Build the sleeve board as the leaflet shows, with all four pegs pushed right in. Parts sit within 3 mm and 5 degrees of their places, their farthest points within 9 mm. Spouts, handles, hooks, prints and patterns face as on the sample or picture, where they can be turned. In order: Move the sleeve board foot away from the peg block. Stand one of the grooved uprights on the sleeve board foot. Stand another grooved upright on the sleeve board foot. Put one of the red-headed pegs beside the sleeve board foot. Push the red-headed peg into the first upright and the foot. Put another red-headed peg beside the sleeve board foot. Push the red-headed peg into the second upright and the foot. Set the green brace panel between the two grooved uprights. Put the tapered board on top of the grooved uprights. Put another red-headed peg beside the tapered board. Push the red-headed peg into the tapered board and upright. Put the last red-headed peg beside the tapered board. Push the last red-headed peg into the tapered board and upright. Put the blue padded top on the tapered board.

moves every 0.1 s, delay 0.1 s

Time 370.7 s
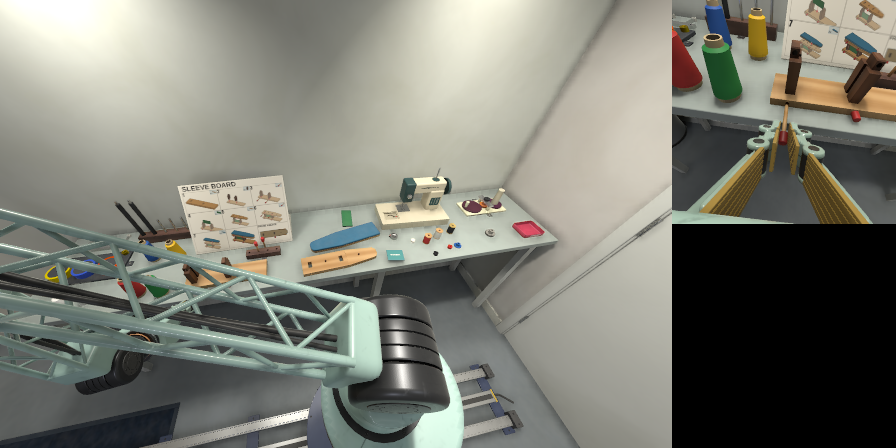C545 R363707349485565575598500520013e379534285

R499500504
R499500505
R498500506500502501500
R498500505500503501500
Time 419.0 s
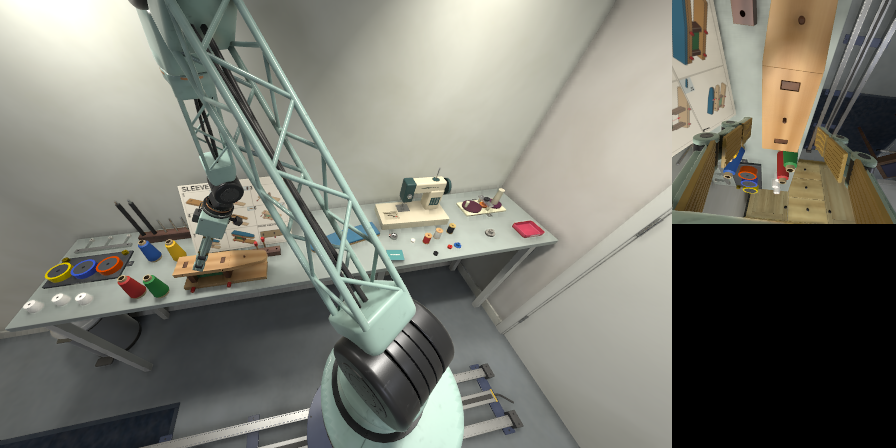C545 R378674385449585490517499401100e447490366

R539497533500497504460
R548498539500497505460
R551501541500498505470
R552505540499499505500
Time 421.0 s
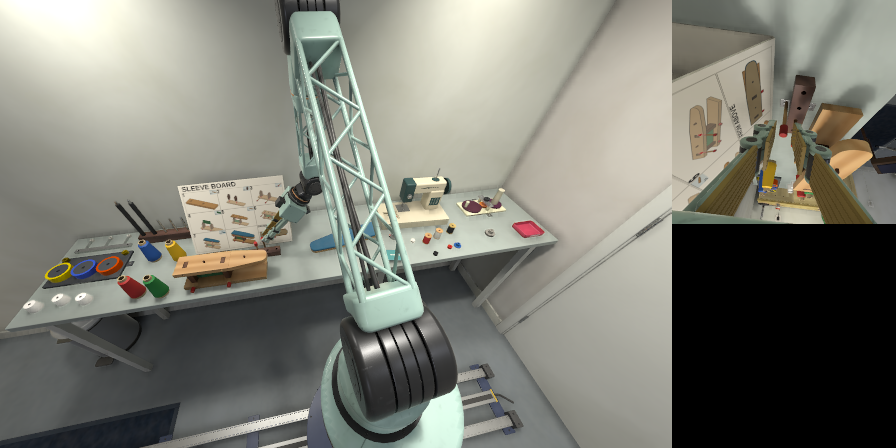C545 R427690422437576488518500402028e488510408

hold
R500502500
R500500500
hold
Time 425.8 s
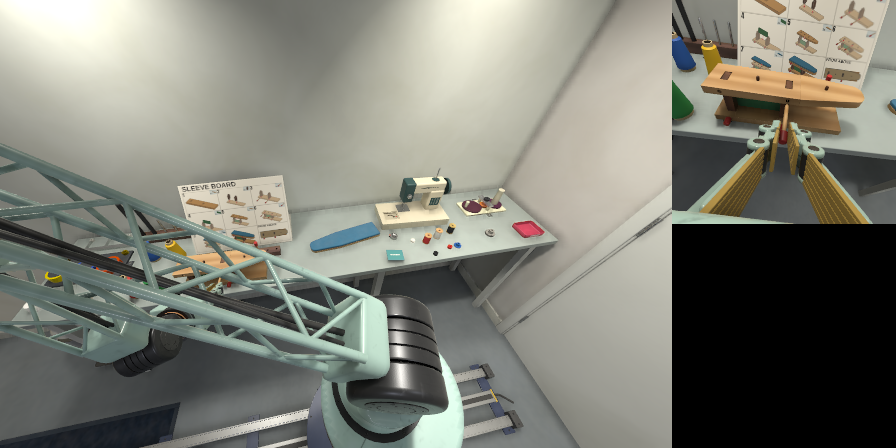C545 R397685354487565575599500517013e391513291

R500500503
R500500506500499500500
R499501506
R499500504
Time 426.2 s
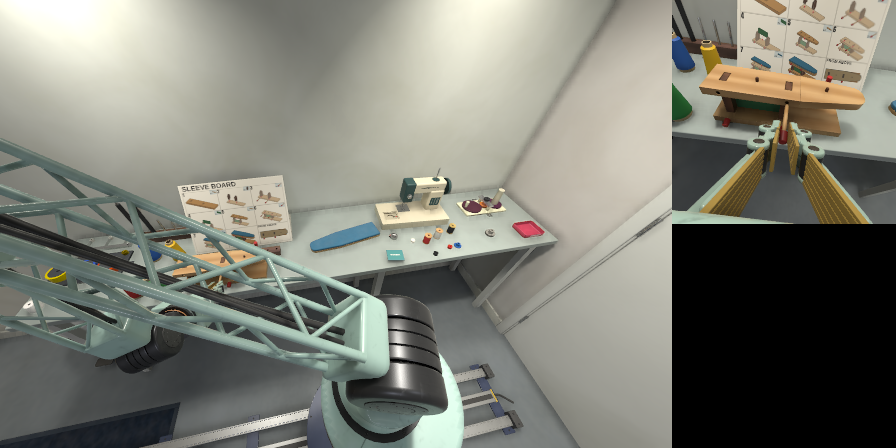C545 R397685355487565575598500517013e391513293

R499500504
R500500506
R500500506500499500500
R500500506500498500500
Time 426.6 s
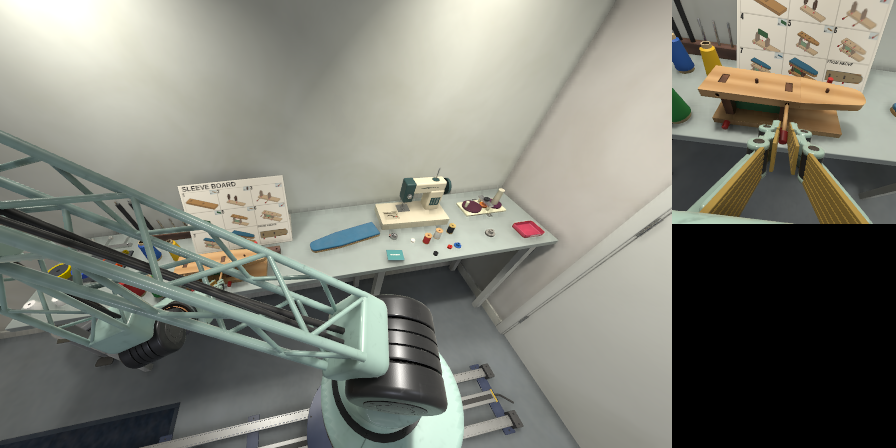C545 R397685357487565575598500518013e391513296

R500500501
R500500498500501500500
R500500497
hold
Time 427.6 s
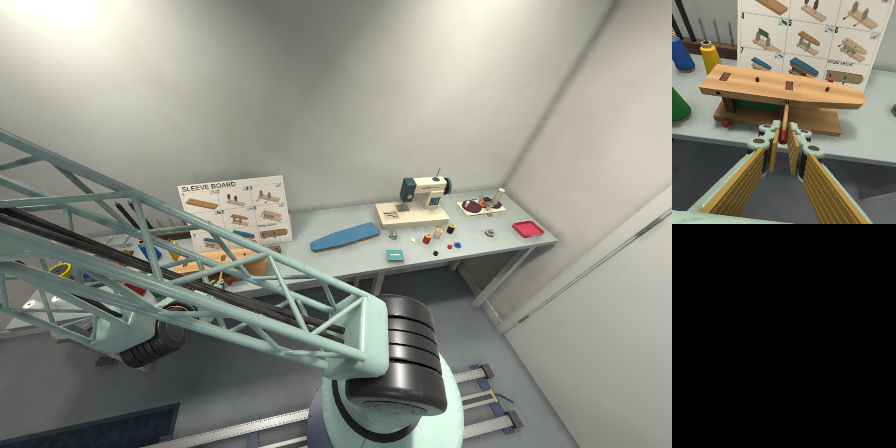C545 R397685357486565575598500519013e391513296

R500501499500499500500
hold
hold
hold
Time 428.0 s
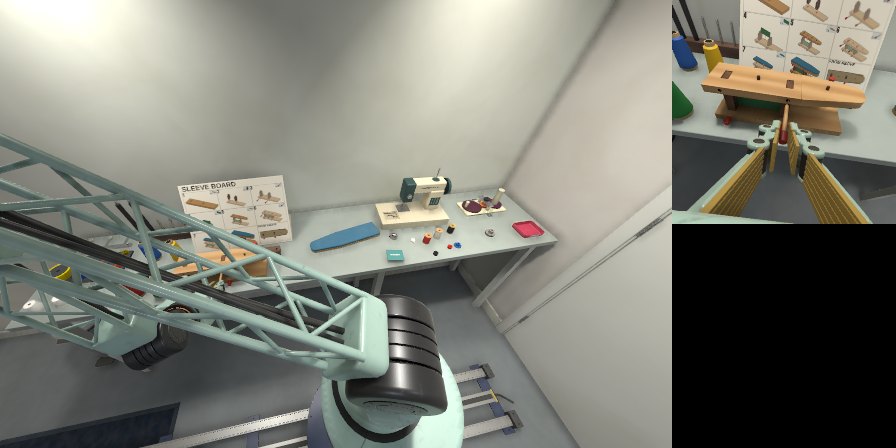C545 R397685356485565575598500520013e391514295

R500498503
R500497505
R499498505
R499500504501500500500
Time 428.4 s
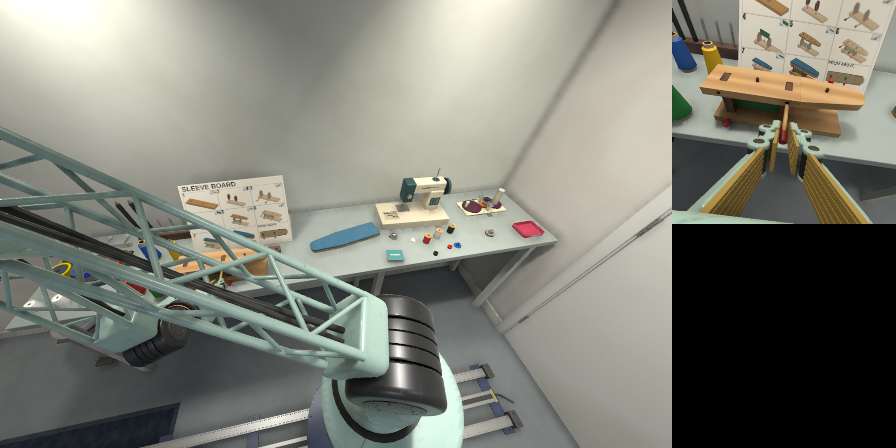C545 R397684357485565575598500520013e391513296

R499500504
R499500505
R500500506500499500500
R500500506500498501500
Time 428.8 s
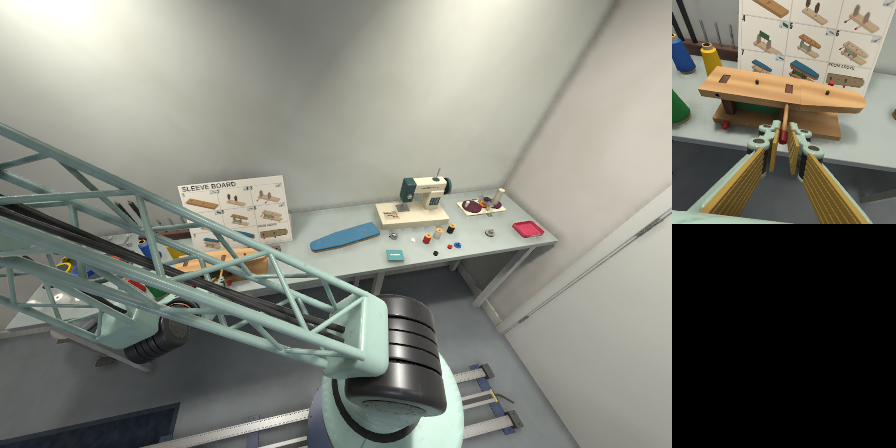C545 R397684359485564575598499520013e391513298

R500500502
R501500498500501500500
R500501497500502499500
hold
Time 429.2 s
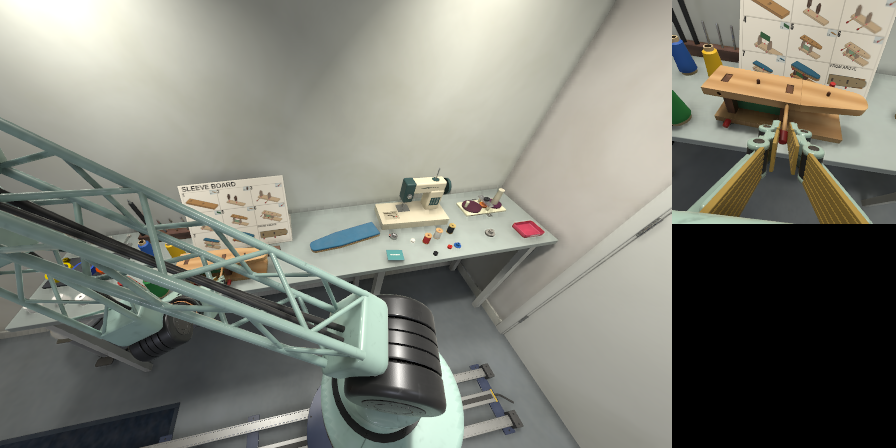C545 R397684360484564575598500521013e392513300

hold
hold
R500500501499500500540
R500500501500500500540
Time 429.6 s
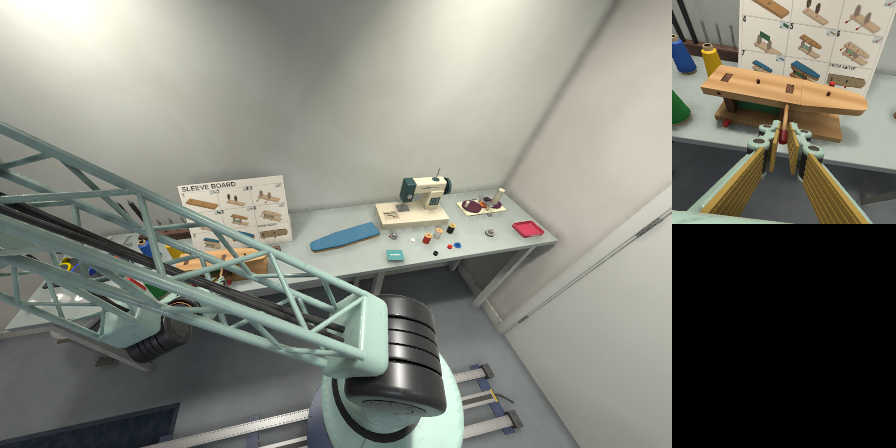C545 R397684360484564575598500521013e391513299

R500500502500500500540
R500499501500500500540
R500493501500500500540
R500487500499501500540
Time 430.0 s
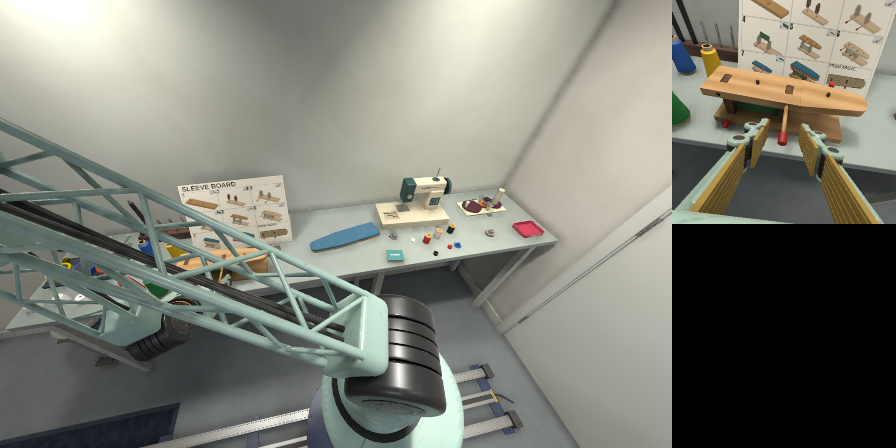C545 R397684360484564575598500521059e392513299

R502481501496505501540
R503479502492510503540
R503484505485518507540
R502492508479525511540
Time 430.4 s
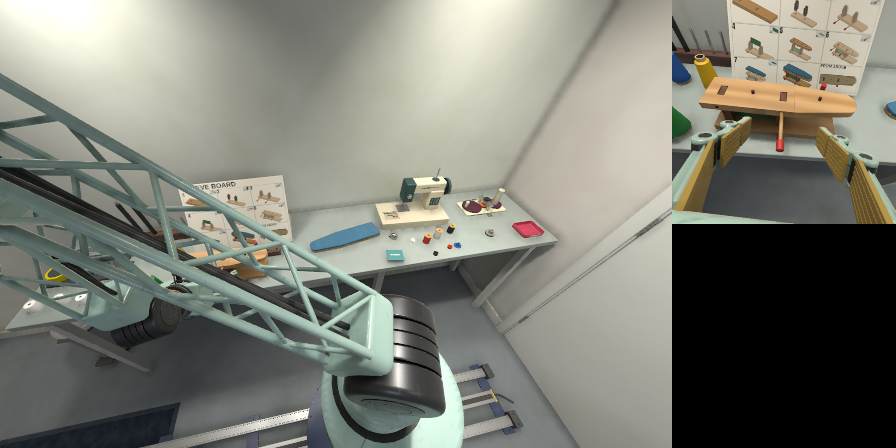C545 R398677361488568572599503513110e400501301

R501497511475527513540
R500498511474527514537
R499498511474526516500
R497499511475526517500
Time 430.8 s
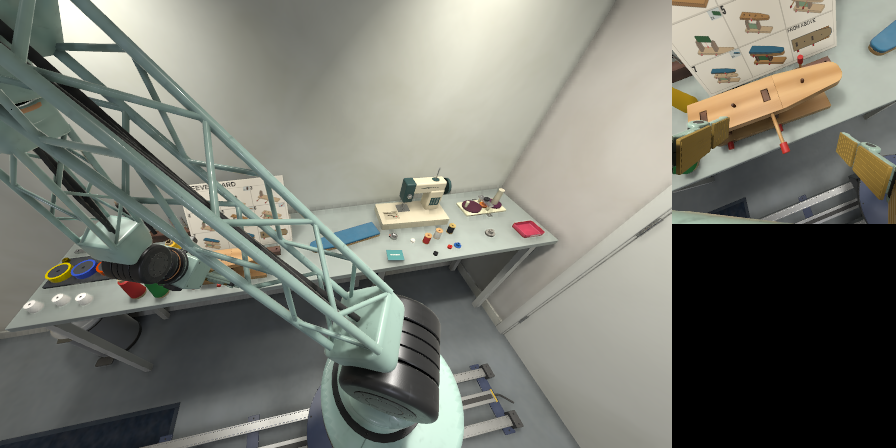C545 R398675365498589546592520465174e419485316

R497499512476525517500
R497500513476524518500
R496501512478523517500
R496503511481520516500
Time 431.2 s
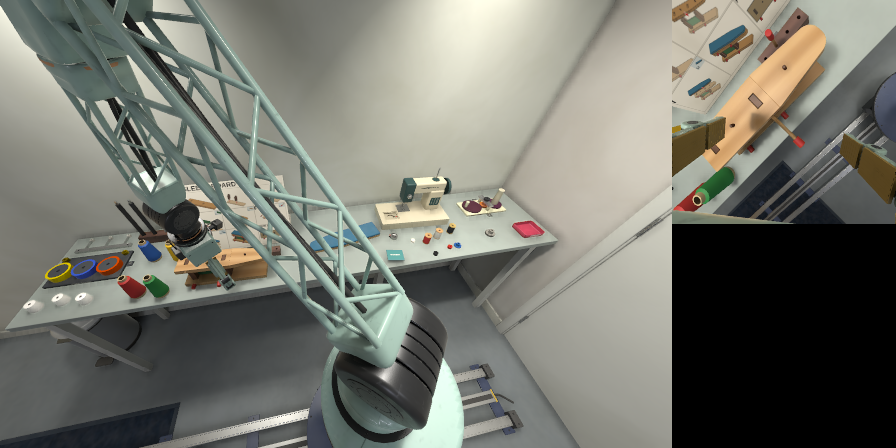C545 R397675370487598516566521428175e435479335

R495503510483518515500
R495506513483519516500
R494510515481523519500
R494510517483522518500
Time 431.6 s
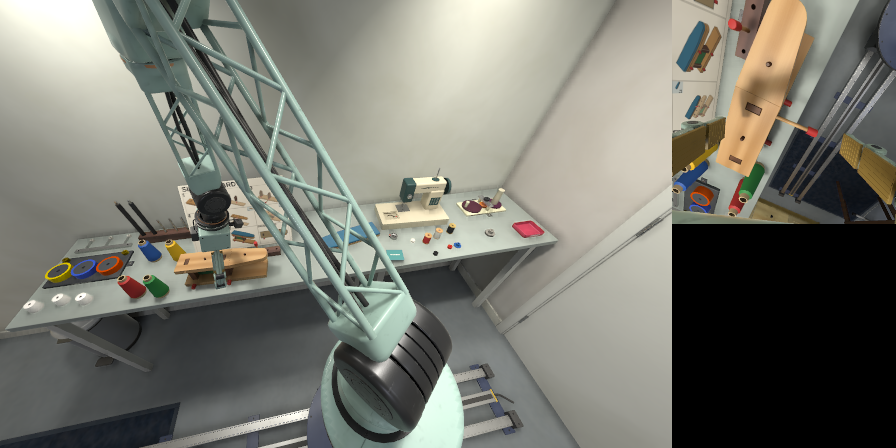C545 R395676374471596501541513410175e444482352

R497507515488516514500
R498504508493510509500
R500503504497504505500
hold
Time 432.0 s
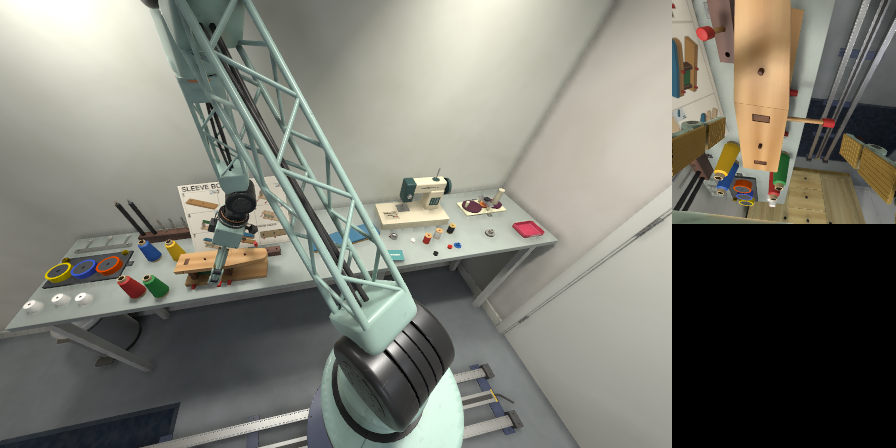C545 R393679379451587493514500401175e449489367

hold
hold
hold
R496507500
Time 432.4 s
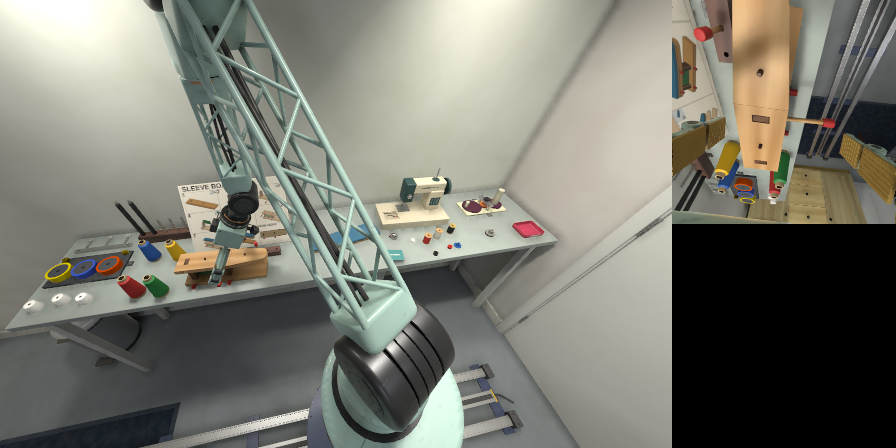C545 R393679379450586493515500401175e449490369

R493514499500500499500
R494518499
R498516499
R500513500
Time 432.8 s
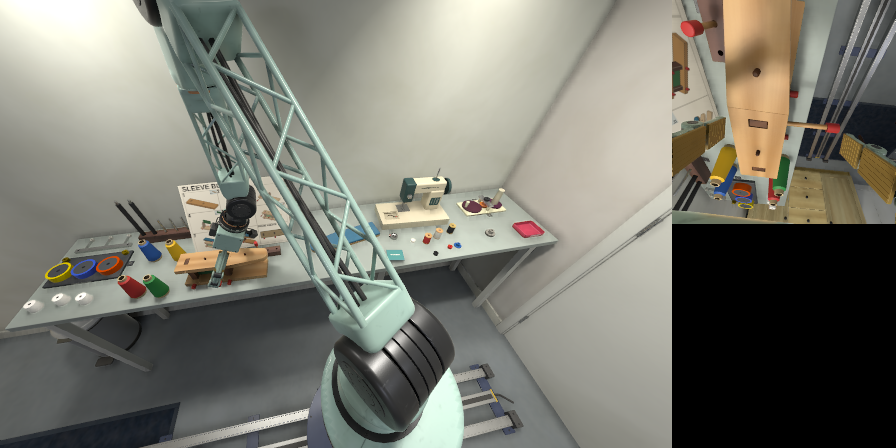C545 R391685379451587493515500401175e445494371

R500509501
R501504500
hold
hold
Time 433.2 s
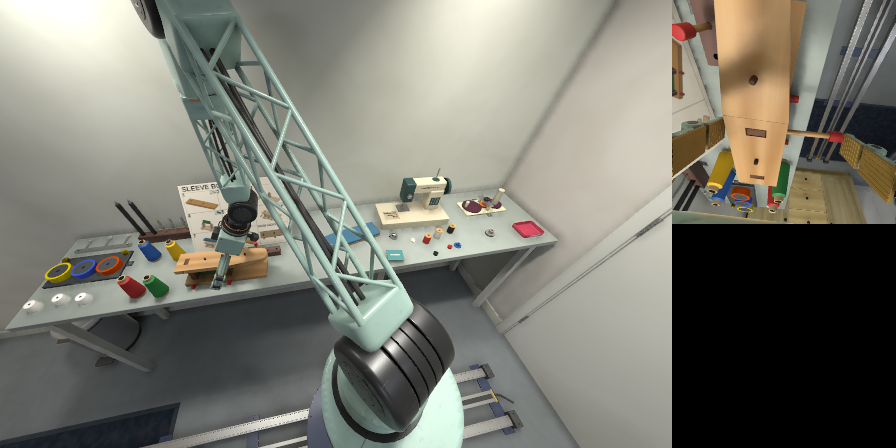C545 R391689379451587493515500401175e443498373

hold
R501498500500500500484
R502496500
hold
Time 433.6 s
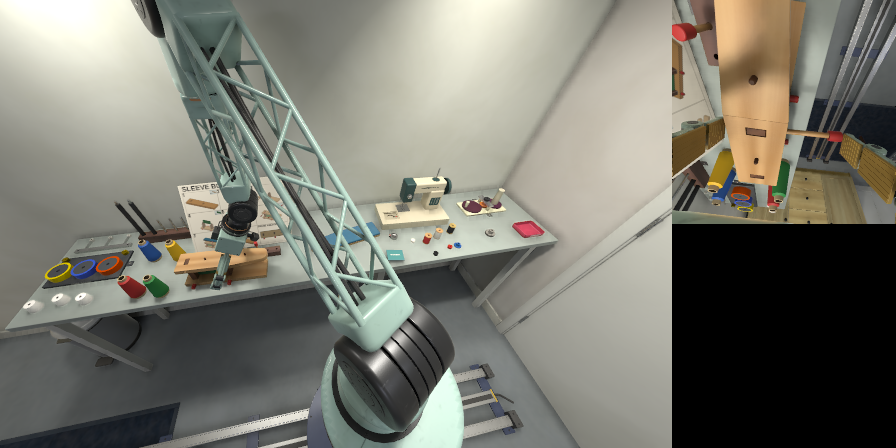C545 R391688379451587493515500401175e444498373

R501499500
hold
hold
R501499503499499500478
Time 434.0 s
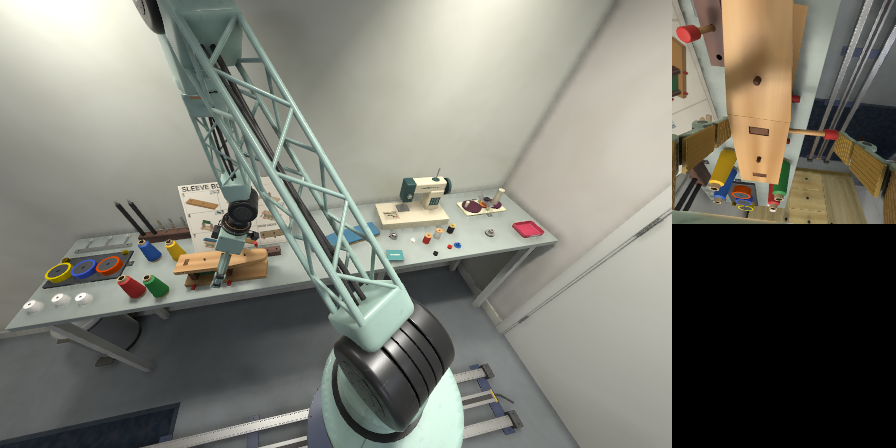C545 R392687379451587493514501401161e444497372

R502497507
R501497507499500500500
R500500503
hold
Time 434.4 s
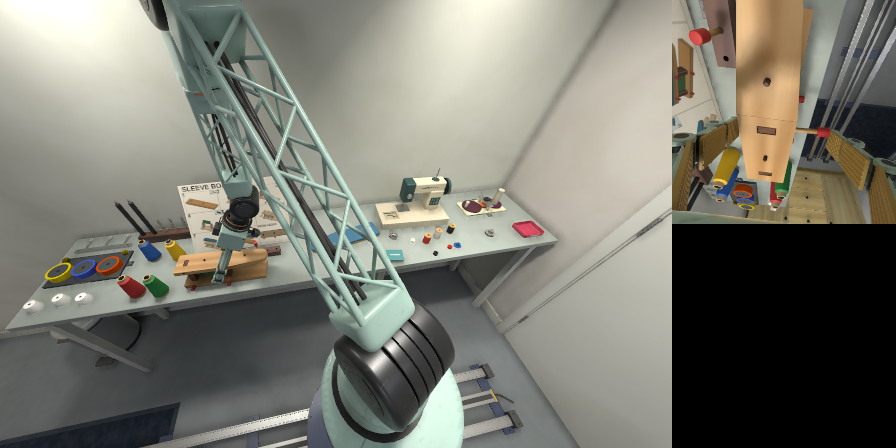C545 R392686382451587493515500401140e446496373

hold
R500500506500500500460
R500499510500500500460
R500498511499500500460
R500498508
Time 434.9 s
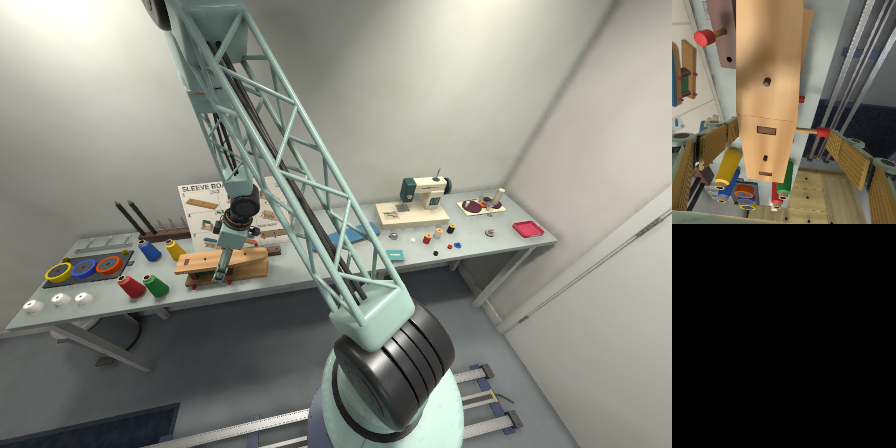C545 R392686383451587493515500401140e447496374

R500500503500500500463
hold
hold
hold
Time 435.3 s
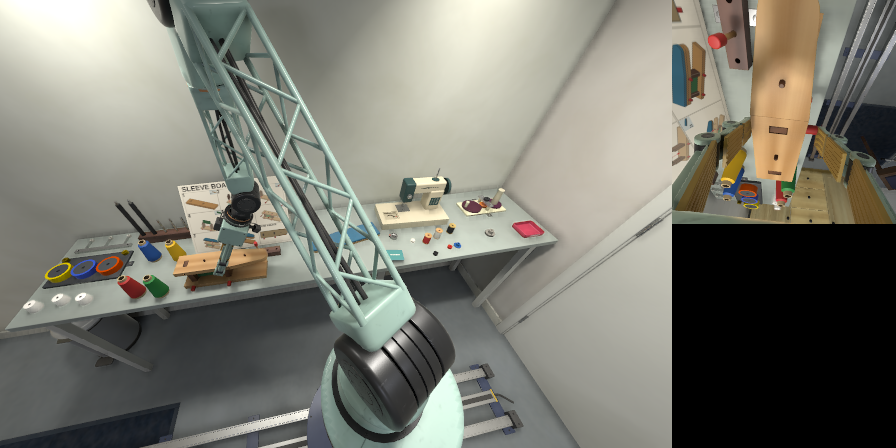C545 R392684386451587493515501401104e448495374

R500507498
R500510498
R500512498
R500513497
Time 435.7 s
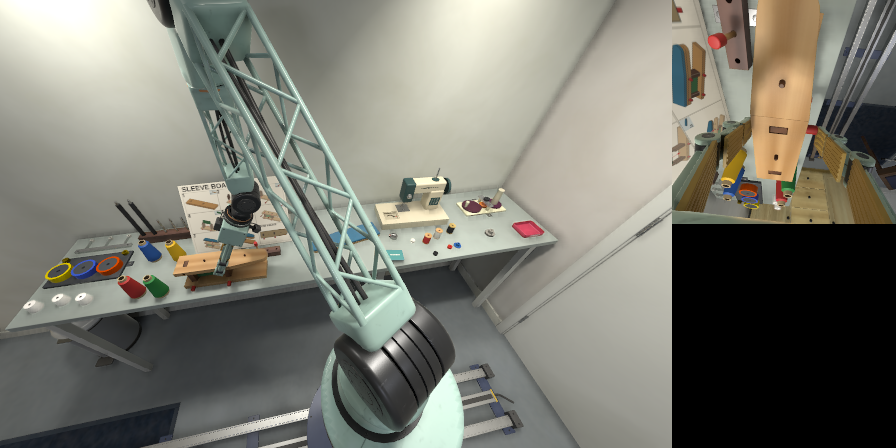C545 R392684386450587493514501401104e448495374

R499509497
R499505498
R500504498
hold
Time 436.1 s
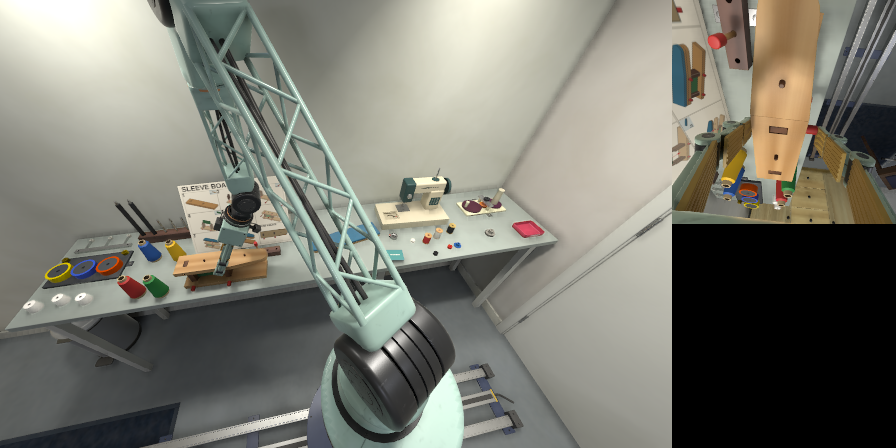C545 R392684386451587493514501401104e448495374

hold
R500500500500500500500
hold
hold
hold
R500500500500500500517
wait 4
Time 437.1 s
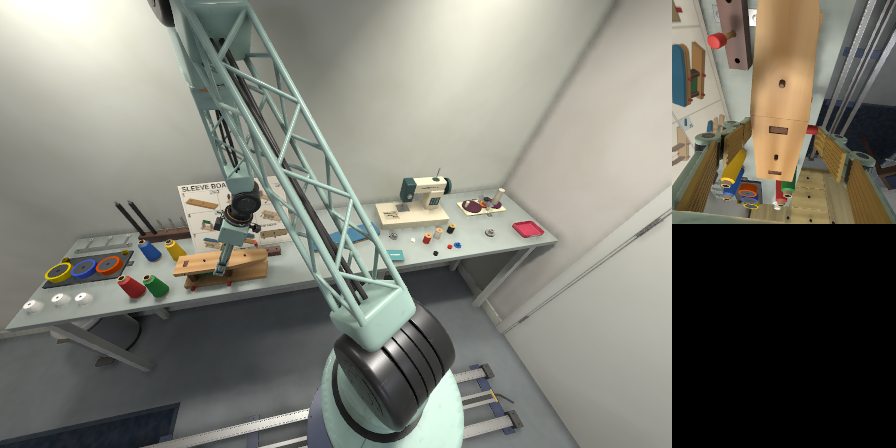C545 R392684386451587493514500401104e449495374

hold
hold
hold
hold
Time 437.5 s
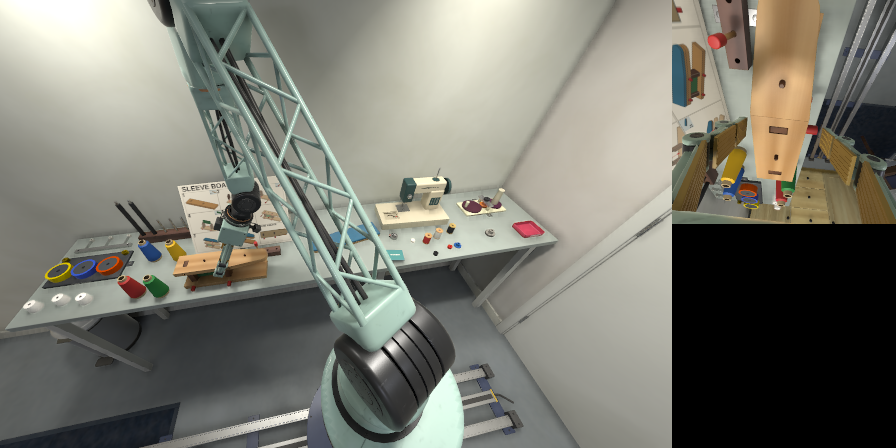C545 R392684386451587493514500401121e449495374

R500495499
R499489498499499500500
R500483498
R500481500
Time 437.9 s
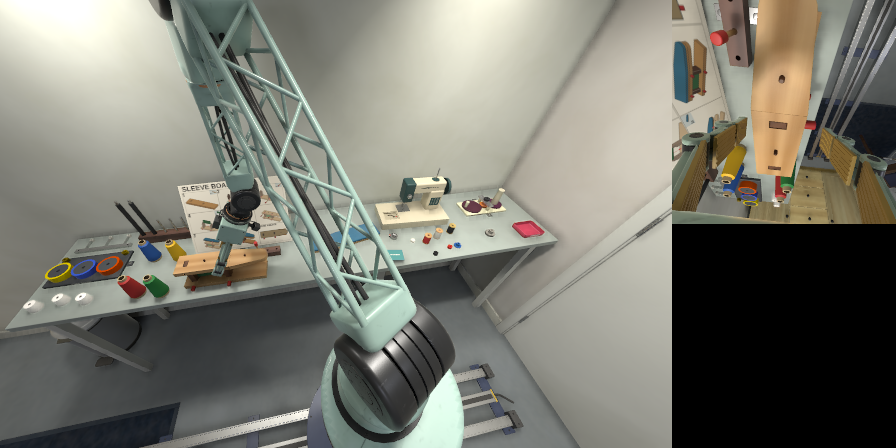C545 R392682385451587493515500401121e450493373

R500486500
hold
R499501500500500500500
hold
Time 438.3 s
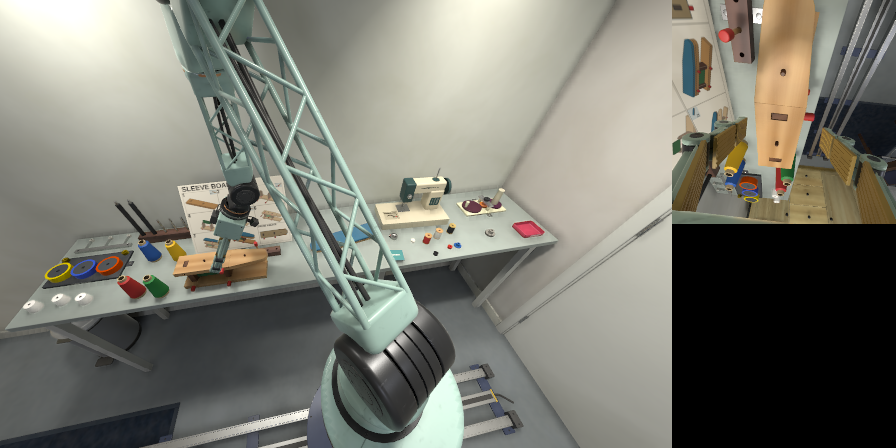C545 R392676385451587492515500401121e453488369

hold
R505498507499499501460
R511495515499498503460
R521492527498496507460
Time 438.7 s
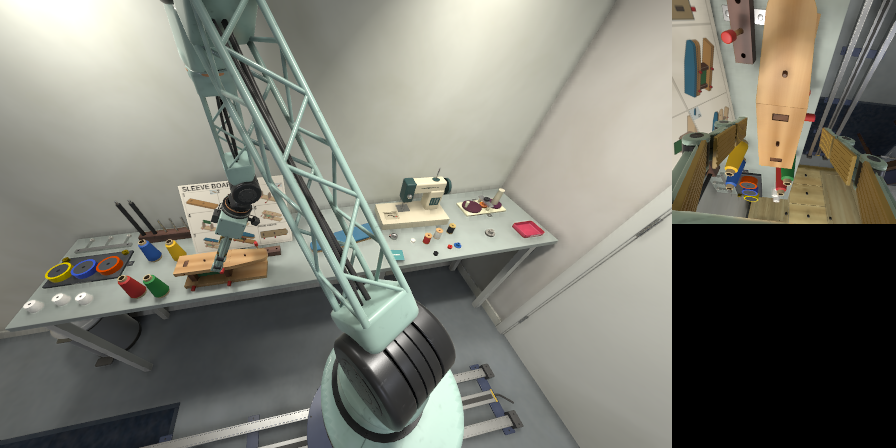C545 R393676386451587492516500401121e454488370

R528492535497495509500
R535495540496493509460
R537501540496491508460
R537510540497489508460
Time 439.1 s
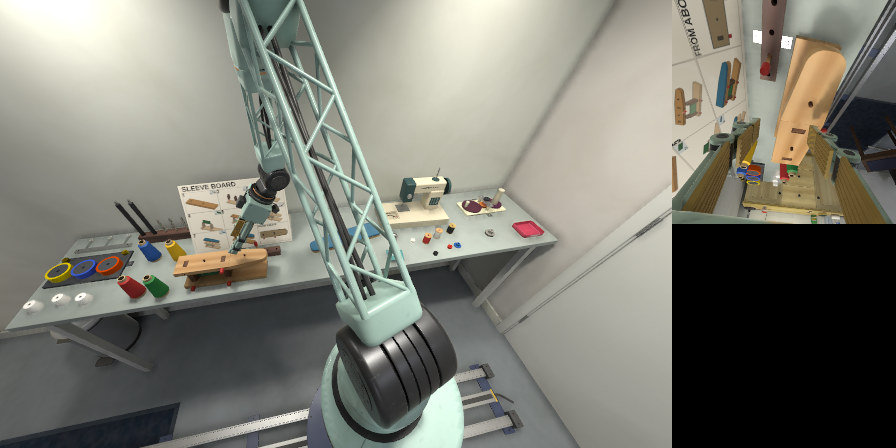C545 R406673402442580483525498403074e469491384

R536520538499486508461
R529528529499485507500
R519532518499486505500
R507531507500491504500
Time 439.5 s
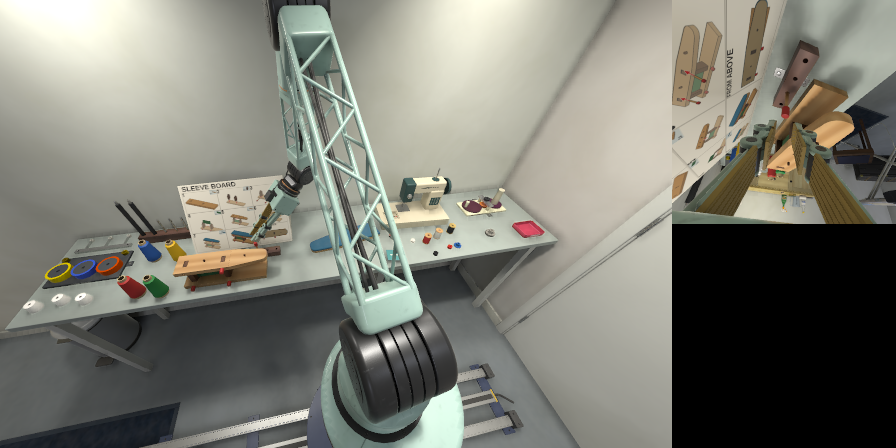C545 R420682416439572468545499411028e483507404

R497526499500496502500
R494519496
R494513496
R497507498
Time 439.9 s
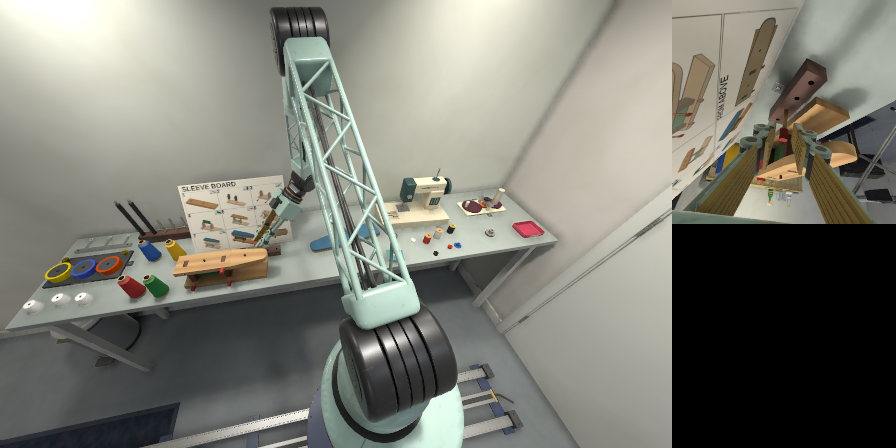C545 R420692416439570463551499414028e483520413

hold
hold
R500499500501500500472
R500500500
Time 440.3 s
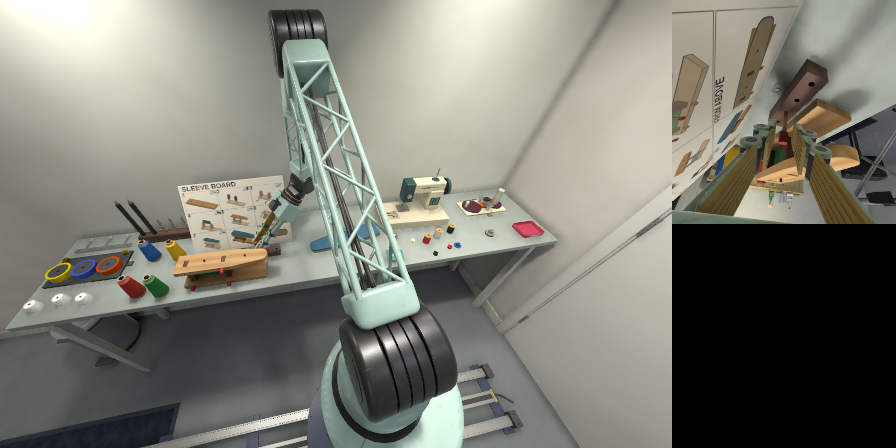C545 R419693416439570464551500414028e482521413

hold
hold
hold
hold
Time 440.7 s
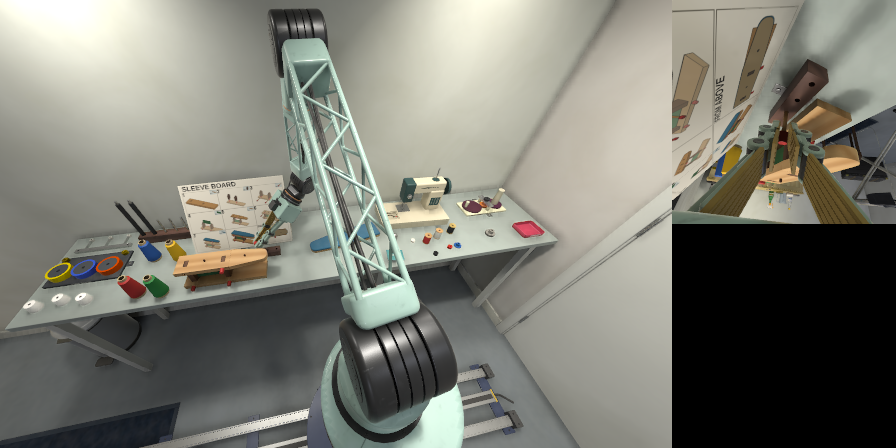C545 R419693416439570464551500414013e482521413

hold
R500497500
R500492500
R500486500
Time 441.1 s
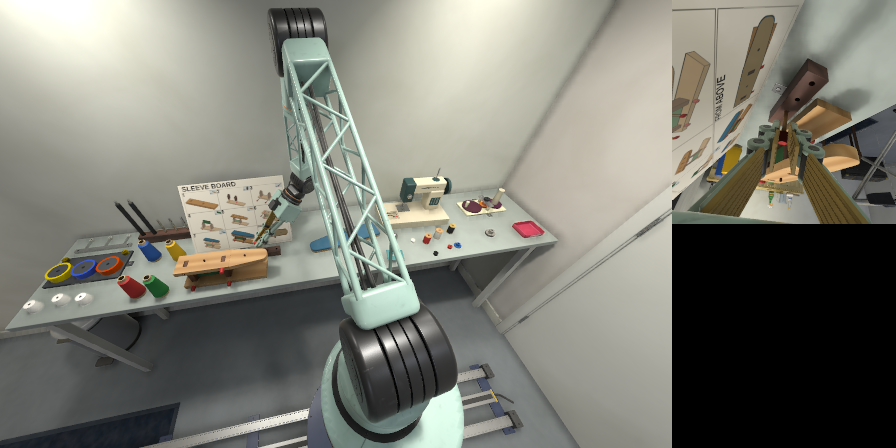C545 R419692416439570464551500414013e482520413

R500482500
R499482500500499499500
R499485500501499499500
R495486496508495497500
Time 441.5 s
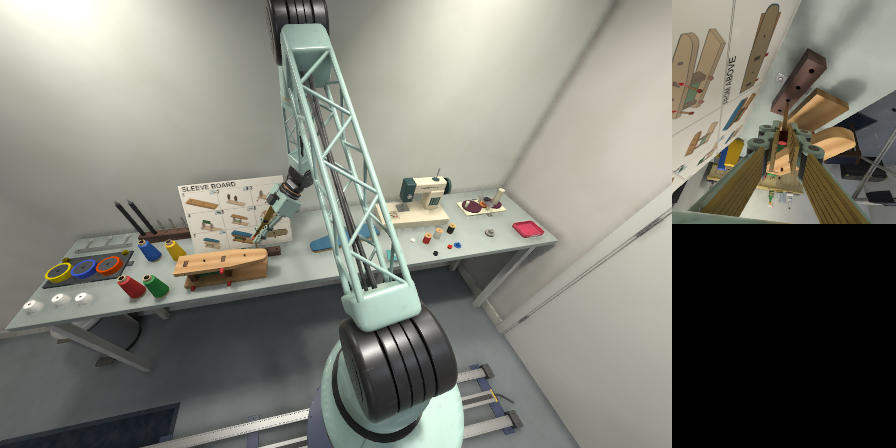C545 R419685416440571464551501414013e483514409

R489482492517491493500
R483479485522488489500
R479481482525485488500
R477484481525484488500
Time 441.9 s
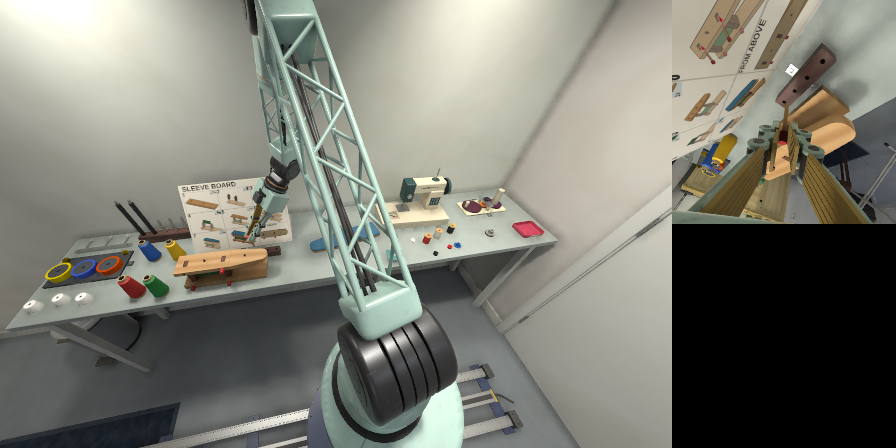C545 R414677412451584476564516424013e476500395

R475485479523485489500
R475486477521486490500
R475488476520487491500
R475488474519488492500
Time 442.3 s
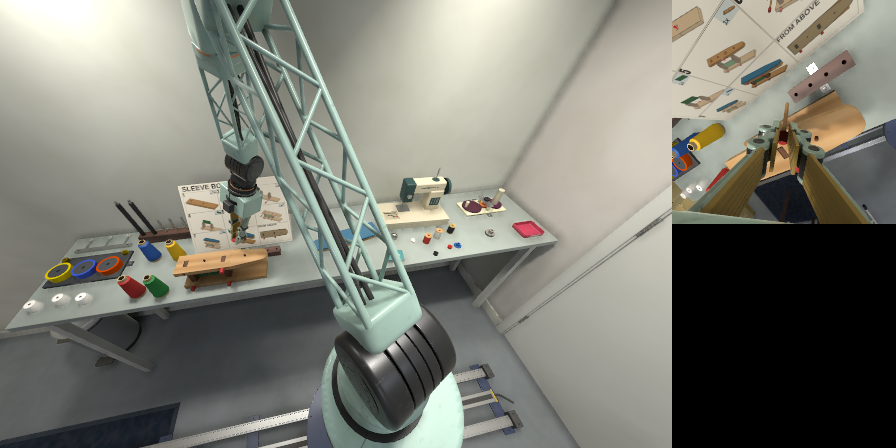C545 R403671403468595497581526448013e461484370

R475490473517489493500
R476492472516490493500
R476495470515491493500
R476496468514492494500
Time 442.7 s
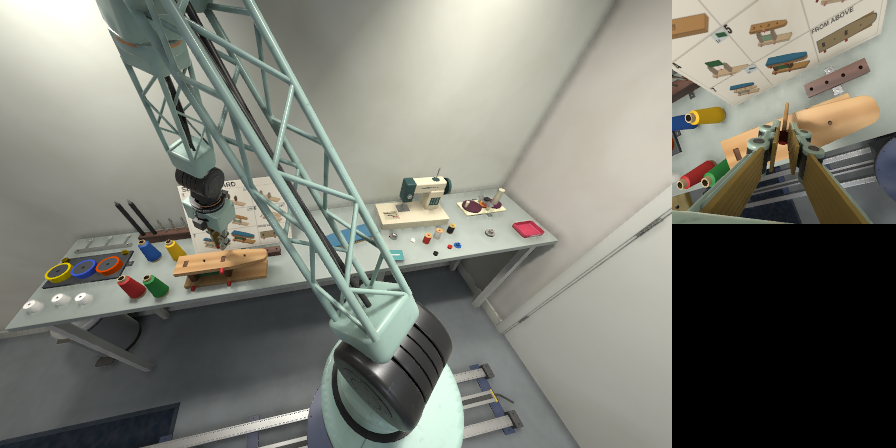C545 R393667391477596518591528469013e449478349

R476498468513493494500
R477501466512493494500
R476502464512493495500
R476504464513493495500
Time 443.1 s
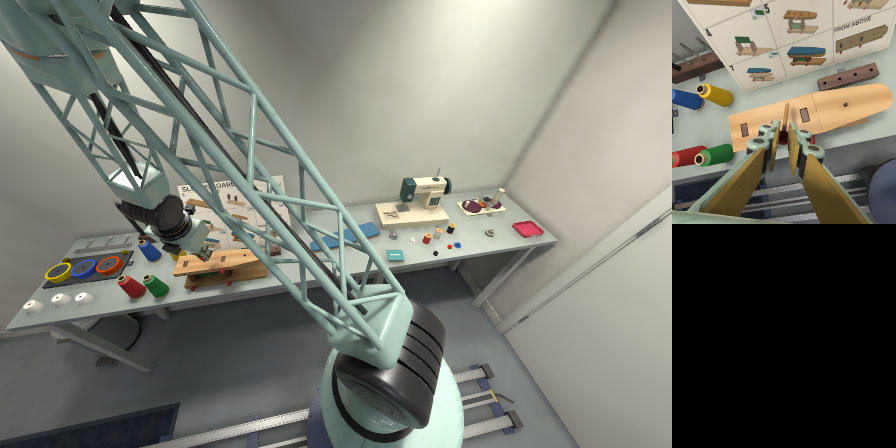C545 R384666378482593532596524483013e435477331

R476507464513492494500
R477509464513492494500
R477512464514492494500
R477517465515490493500
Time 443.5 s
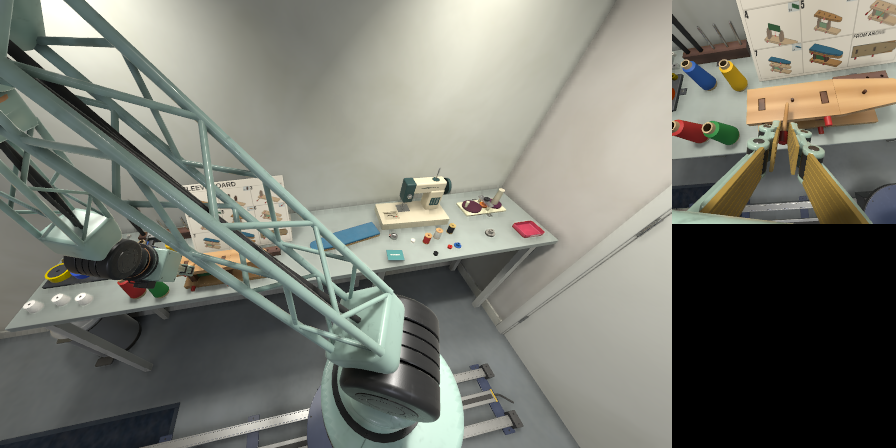C545 R374669362485587548598518498013e420483311

R477521468517490491500
R482524478515491492500
R487526489512493494500
R493522499507496497500
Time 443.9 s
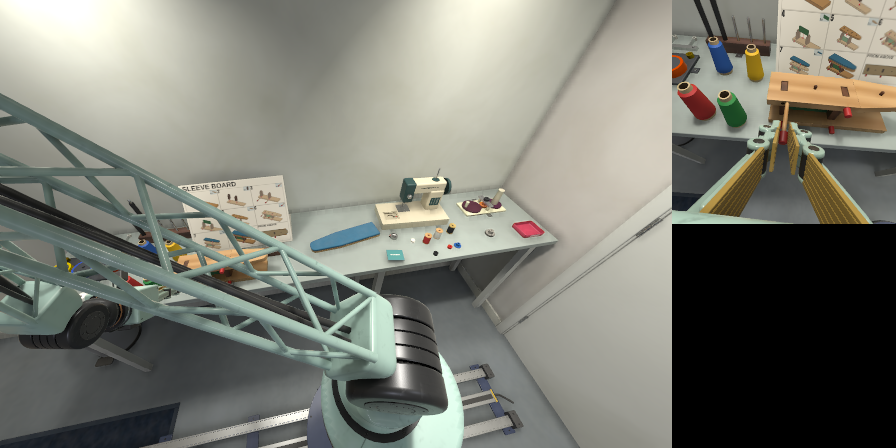C545 R364679349488574566599502516013e401499292

R497514503
R501506503
hold
R500500500
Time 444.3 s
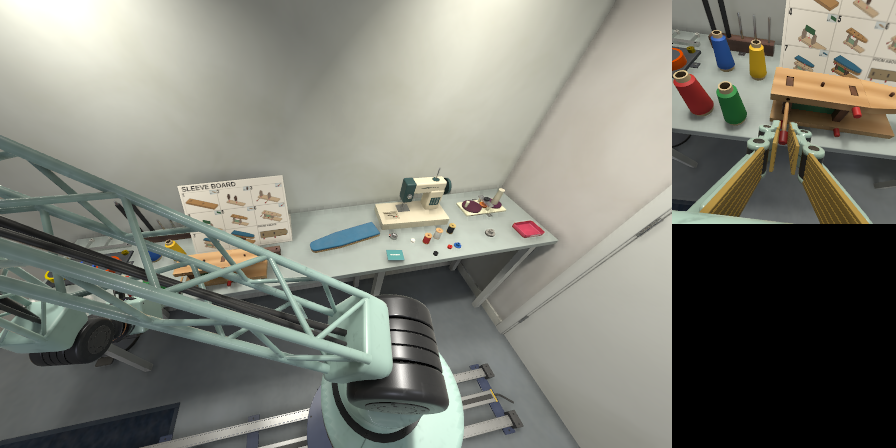C545 R363684349488571569598500518013e394508289

hold
hold
hold
R500500503
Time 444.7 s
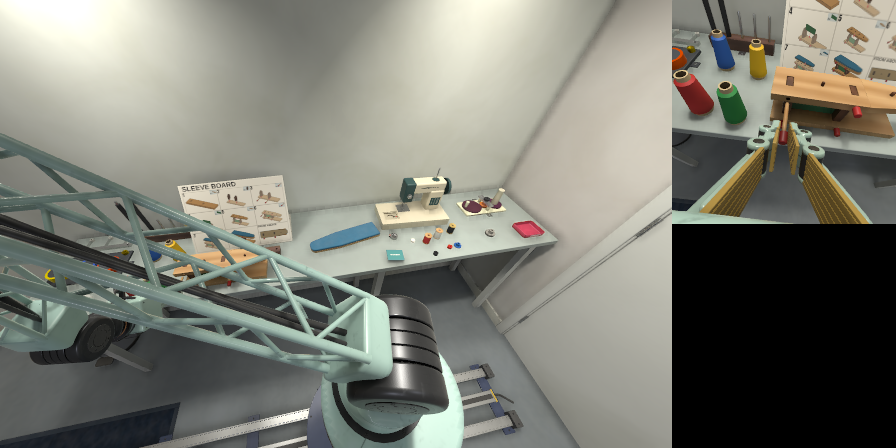C545 R363684349488571569598500518013e394508290

R499501506
R499501506500499500500
R499500505
R500499504
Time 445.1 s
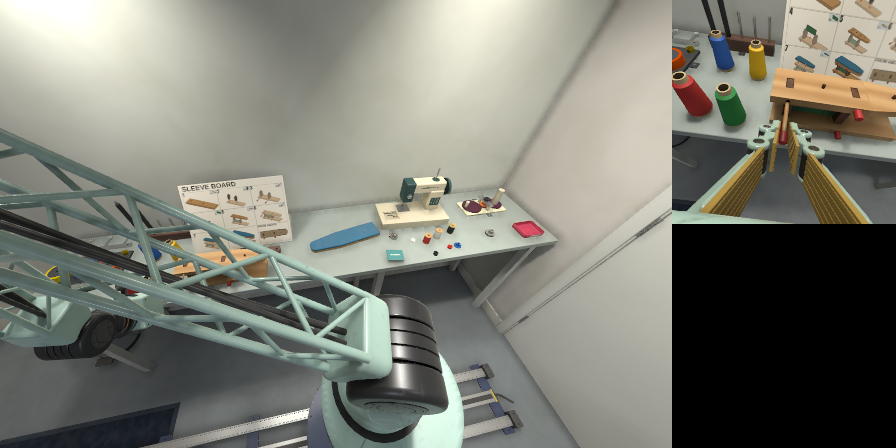C545 R362685352487571569598500519013e394508291

R499500505
R498500506500502500500
R497500505500503500500
R499500501
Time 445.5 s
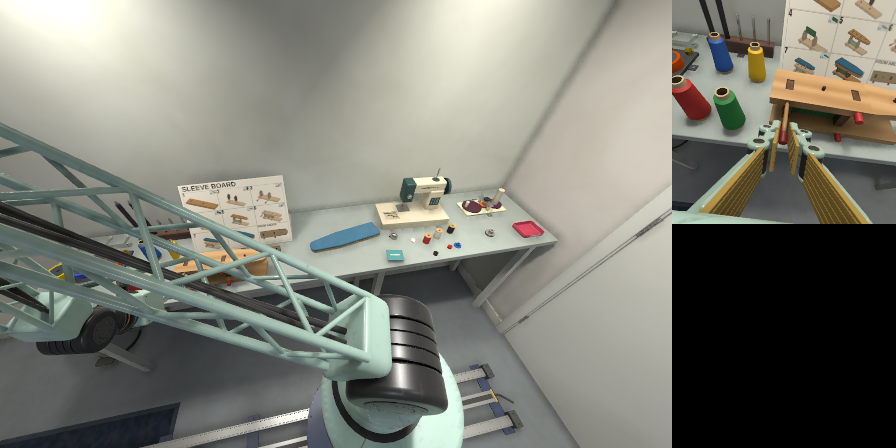C545 R362684354488572569599500517013e394508293

R501500498501499500500
hold
R501500498
hold
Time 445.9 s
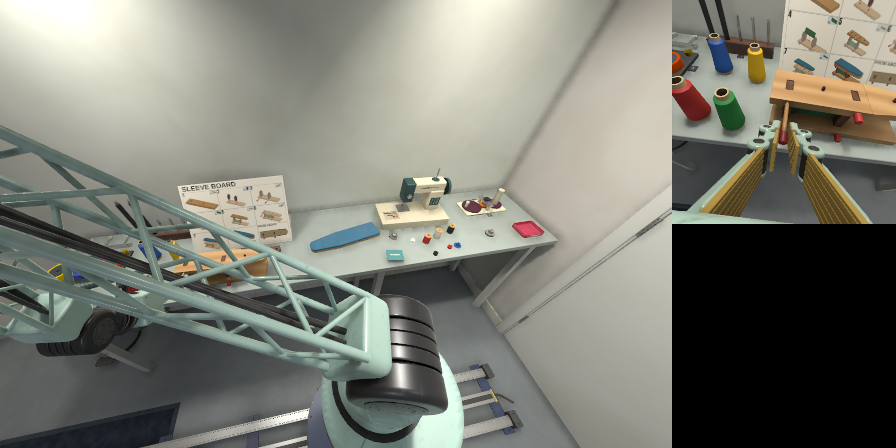C545 R362684353488571569598500518013e394508293

hold
R500501500499500500500
R500500500499500500540
R500500501500500500540
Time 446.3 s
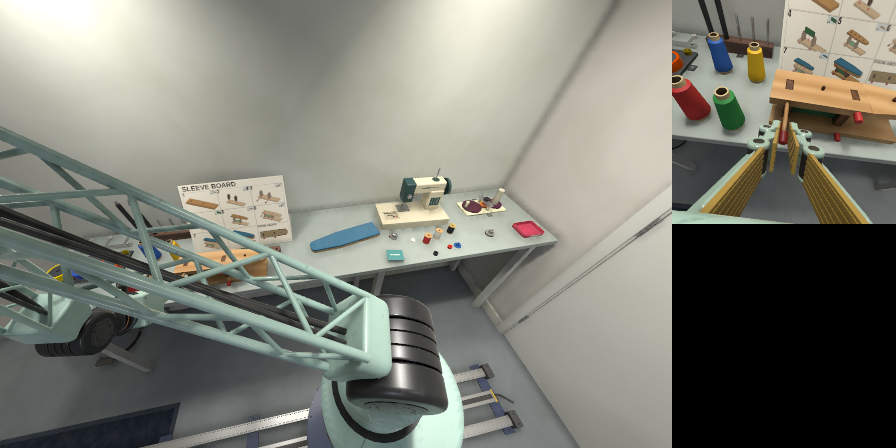C545 R362685353488571569599500517013e394508292

R500500501500500500540
R499500502500500500540
R500499502500500500540
R500496500500500500540
